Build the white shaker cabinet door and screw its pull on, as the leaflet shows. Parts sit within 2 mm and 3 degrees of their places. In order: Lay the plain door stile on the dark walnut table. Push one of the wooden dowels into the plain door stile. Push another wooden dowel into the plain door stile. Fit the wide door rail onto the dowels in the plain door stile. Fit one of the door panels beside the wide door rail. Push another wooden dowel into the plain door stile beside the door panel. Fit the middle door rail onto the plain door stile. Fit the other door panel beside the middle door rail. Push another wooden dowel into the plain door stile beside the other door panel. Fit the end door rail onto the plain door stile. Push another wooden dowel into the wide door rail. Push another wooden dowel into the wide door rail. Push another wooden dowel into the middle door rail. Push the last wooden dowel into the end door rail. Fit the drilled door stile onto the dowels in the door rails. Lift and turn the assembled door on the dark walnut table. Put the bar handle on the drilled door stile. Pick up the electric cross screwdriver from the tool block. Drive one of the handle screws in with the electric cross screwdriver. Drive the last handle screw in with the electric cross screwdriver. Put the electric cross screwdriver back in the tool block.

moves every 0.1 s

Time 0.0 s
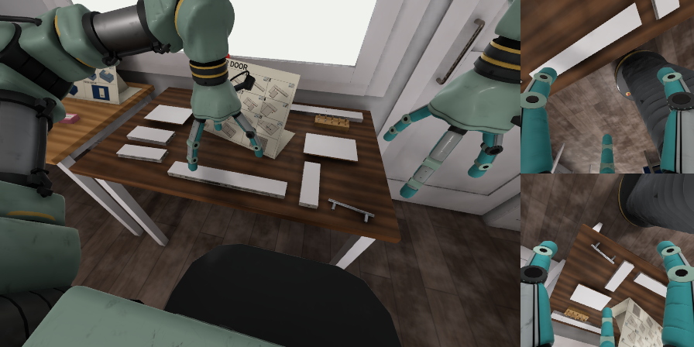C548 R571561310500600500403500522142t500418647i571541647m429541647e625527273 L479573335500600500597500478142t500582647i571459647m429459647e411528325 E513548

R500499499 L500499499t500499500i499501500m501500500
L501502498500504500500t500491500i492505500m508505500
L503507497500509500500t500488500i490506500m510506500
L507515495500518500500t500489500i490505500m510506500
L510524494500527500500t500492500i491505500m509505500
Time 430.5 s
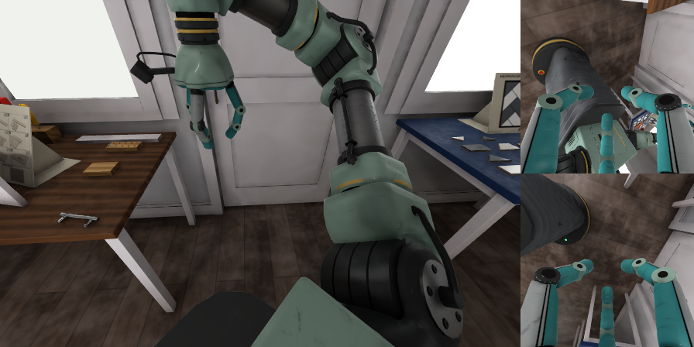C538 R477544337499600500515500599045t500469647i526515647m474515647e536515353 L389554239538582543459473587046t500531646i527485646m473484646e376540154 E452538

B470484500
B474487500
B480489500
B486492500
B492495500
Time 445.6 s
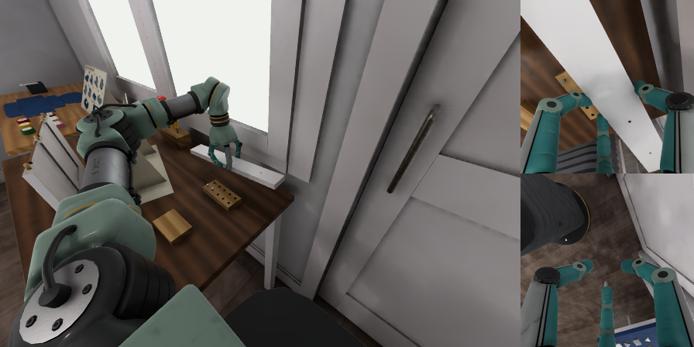C538 R609544252500600500599500486045t500469647i526515647m474515647e626515190 L471602393507600495562500579051t500547647i518480643m480480643e417549346 E541538

L531451456491494492500i487521491m511518493
L531452455491493492500
L531451455491494492500
L531452455490493492500
L531451455490494492500i488522491m511519492
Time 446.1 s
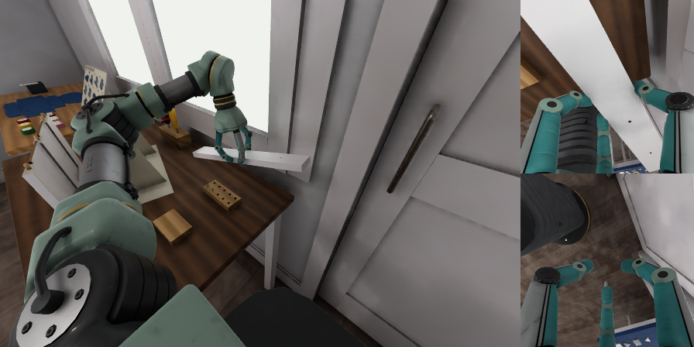C538 R609544252500600500599500486045t500469647i526515647m474515647e626515190 L484582374519597483553504584051t500547647i517480643m480481643e417546345 E541538

L531452455490494492500
L531451455490494492500
L530452455490494492500
L530452455490494493500
L531452455490494493500
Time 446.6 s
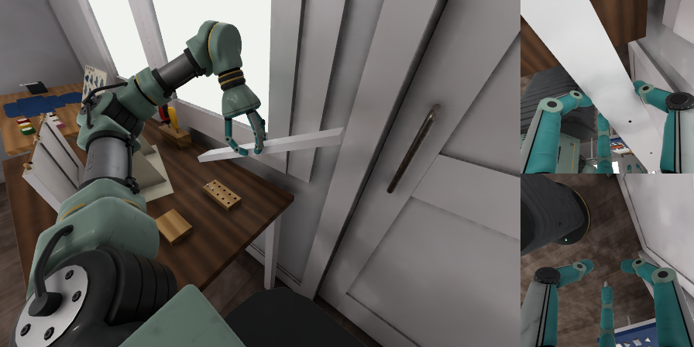C538 R609544252500600500599500486045t500469647i526515647m474515647e626515190 L497563357531591473547510588051t500547647i518481643m480481643e421542347 E541538

L531452455489494493500e518486506
L530453456489494493500
L528455458490494493500i489522491m510518493
L524462464491495494500
L519470471493496495500
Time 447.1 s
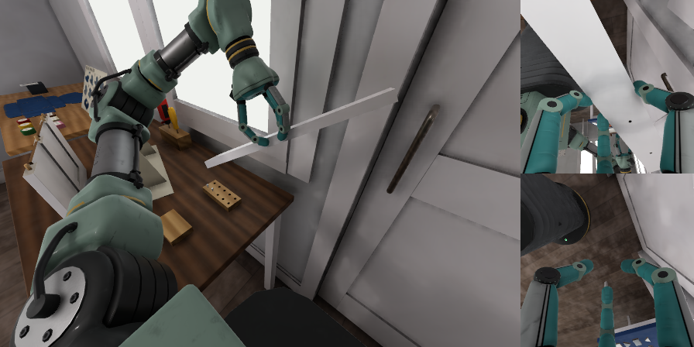C538 R609544252500600500599500486045t500469647i526515647m474515647e626515190 L509547341541584465541518589051t500547647i518481643m480481643e427537349 E541538

L512481482
L506489490
hold
hold
L499498499i490523491m509519493
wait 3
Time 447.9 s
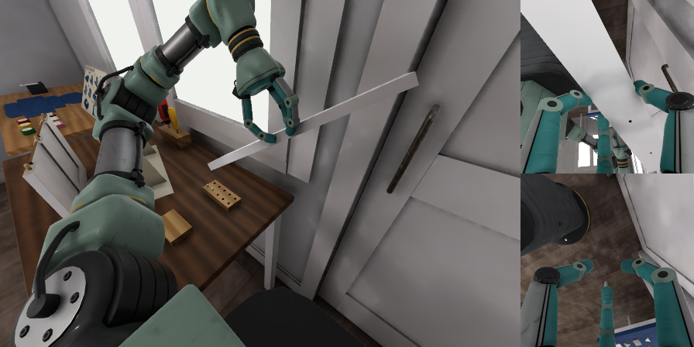C538 R609544252500600500599500486045t500469647i526515647m474515647e626515190 L511544338543582463540520589051t500548647i518482643m480482643e430536349 E541538

hold
L499499499
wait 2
B498500500
B493499500
B484498500
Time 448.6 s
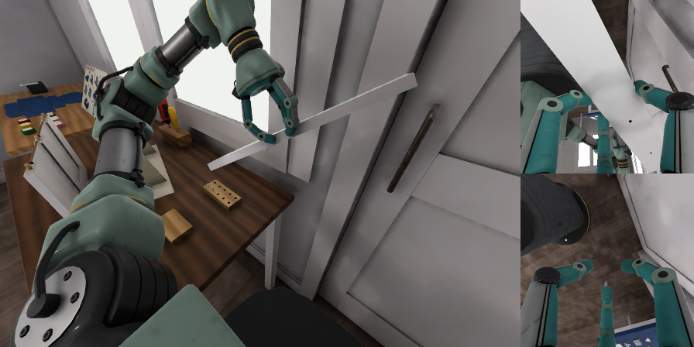C538 R609544252500600500599500486045t500469647i526515647m474515647e625515189 L511544338543582462540520589051t500548647i518482643m480482643e429536349 E541538

B475496500
B467495500
Li491523491m508519493 B459494500
B452494500
B445493500
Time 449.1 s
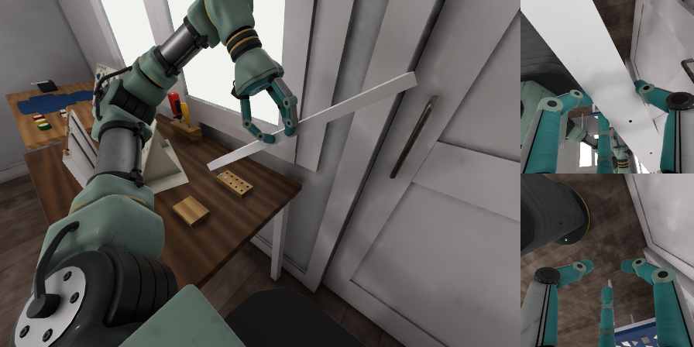C538 R608544252500600500599500486045t500469647i526515647m474515647e627515192 L510544338543582463540520589051t500548647i518482643m480482643e430536351 E541538

B440492500
B435491500
Lm507518494 B431491500
B427490500
B425490500
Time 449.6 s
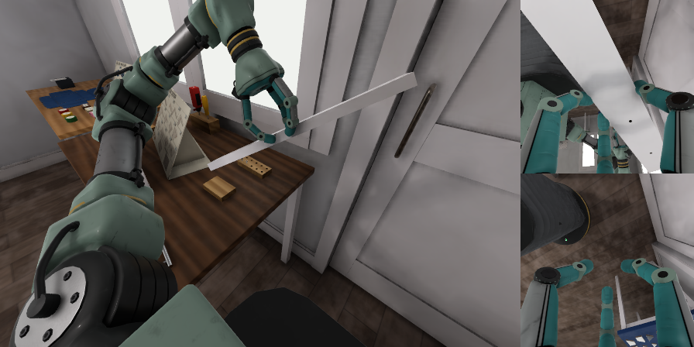C538 R608544252500600500599500486045t500469647i526515647m474515647e627515193 L511544338543582463540520589051t500548647i518482643m480482643e431536352 E541538

B425489500
B425490500
B426490500
B428491499
B432491499
